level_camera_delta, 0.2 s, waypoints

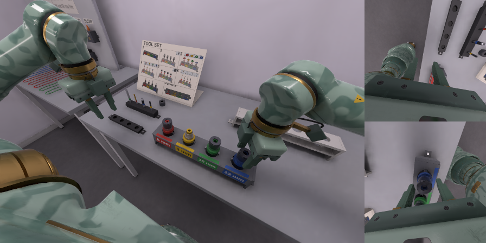R 180 318 177, 0 100 0, -9 0 -100, 55. L -247 258 301, 0 100 0, 52 0 85, 37. Base. Head 28 46. Camera 1311, 0 72 70, 100 0 0

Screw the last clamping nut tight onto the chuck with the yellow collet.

R505477496500500500500 L512504526500493500512 E499500
